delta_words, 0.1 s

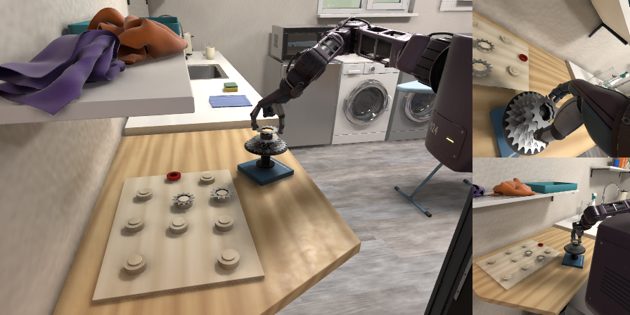R 87 313 829, -1 100 1, -90 -1 44, 61, tips 13 3 104, 20 77 105, 5 76 105, -8 35 51, -18 34 46. Base. Camera 1335, 0 44 90, 100 0 0

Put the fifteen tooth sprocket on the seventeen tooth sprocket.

R left 2 down 5 away 2 tipaway 1 close 15t500505500i500498500m500497500r500500500l500500500 B500500500
